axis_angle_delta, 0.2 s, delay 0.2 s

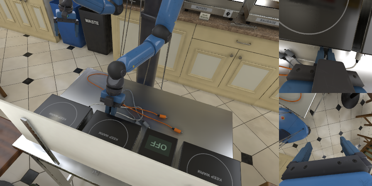R 354 -306 183, 20 -7 -98, 81 -55 20, 94. L 588 192 43, 38 8 -92, 21 -98 0, 14. Base. Camera 915 509 680, -60 -33 -73, -54 84 7

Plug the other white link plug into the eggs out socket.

right position: 0.0 0.0 0.0
left position: -0.1 -0.1 0.1; rotation: -0.14 -0.78 -0.61 0.2; gripper: 3.2
base: 0.0 0.0 0.0
